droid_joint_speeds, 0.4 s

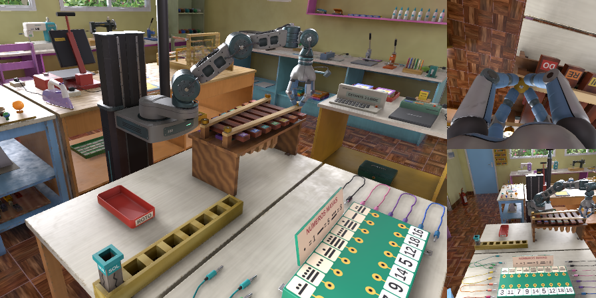R joints -10 -39 45 44 24 91 149, 562 386 256, -1 0 -100, -54 -84 0, 21, tips 0 -20 156, 20 0 157, 0 20 157, -21 0 157. Torso joints 567. Base. Camera 1126 -845 642, -56 71 -44, 77 64 5

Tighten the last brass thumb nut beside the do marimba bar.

[0.04, -0.06, 0.03, -0.05, 0.06, 0.02, -0.01, 0.96, 0.000, -0.003, 0.002, 0.005, 0.000, 0.004, 0.000, 0.006, 0.005, -0.005, 0.000, 0.003, 0.000, 0.000, 0.000, 0.000]
